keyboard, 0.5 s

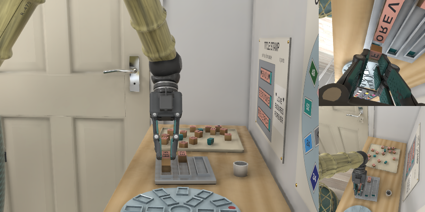R 15 273 848, -1 89 -45, 100 0 -1, 21. Camera 1150, 0 18 98, 100 1 0

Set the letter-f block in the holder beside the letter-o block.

> f23 w4 x4
